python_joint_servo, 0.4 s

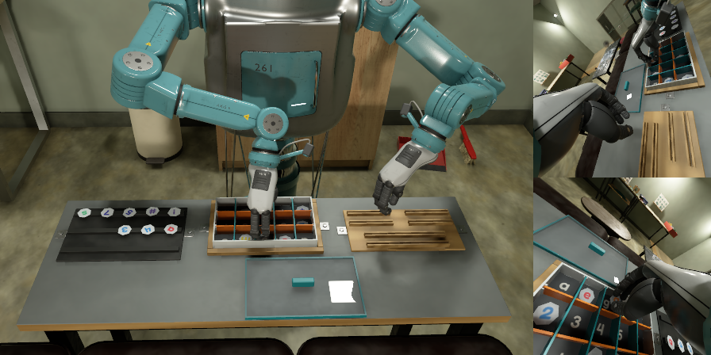R joints 96 17 -107 103 45 -85 111, 521 -52 41, 2 -1 -100, 96 -27 2, 9, tips 16 35 123, 23 57 124, 6 62 125. L joints 59 48 -42 106 73 -74 -7, 528 202 118, 0 0 -100, -64 77 0, 12, tips 13 -33 124, 21 -61 125, 4 -61 125. Torso joints 256. Base. Camera 1209 -75 784, -75 3 -66, 3 100 1
right.servo_j([1.669, 0.294, -1.869, 1.800, 0.781, -1.481, 1.934])
right.gripper.move(0.009)
right.move_thumb(0.016, 0.035, 0.123)
right.move_index(0.023, 0.057, 0.124)
right.move_middle(0.006, 0.062, 0.125)
left.servo_j([1.037, 0.838, -0.735, 1.844, 1.271, -1.285, -0.127])
left.gripper.move(0.012)
left.move_thumb(0.013, -0.033, 0.124)
left.move_index(0.021, -0.061, 0.125)
left.move_middle(0.004, -0.061, 0.125)
torso.move(0.256)
base.move(0.000, 0.000, 0.000)

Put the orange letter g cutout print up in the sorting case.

right.servo_j([1.669, 0.295, -1.869, 1.801, 0.781, -1.480, 1.934])
right.gripper.move(0.033)
right.move_thumb(0.015, 0.022, 0.124)
right.move_index(0.024, 0.070, 0.125)
right.move_middle(0.006, 0.071, 0.125)
left.gripper.move(0.013)
left.move_middle(0.004, -0.061, 0.126)
